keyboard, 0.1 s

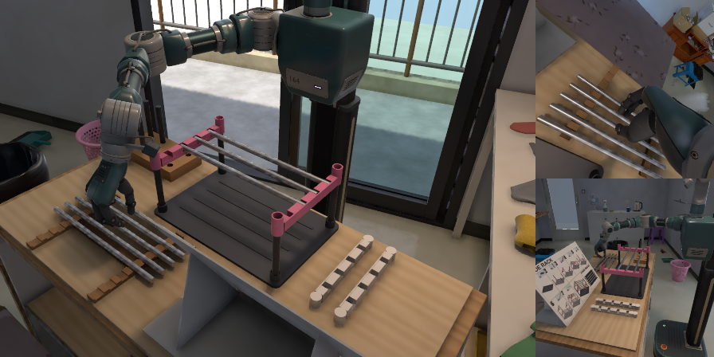R -307 653 774, 17 96 20, -59 26 -76, 19, tips 15 30 125, 24 63 125, 7 64 126, -10 40 66, -22 39 59. Base. Camera 1536, 1 58 82, 100 -2 0

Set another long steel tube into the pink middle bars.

> a17 f9 s4 j1
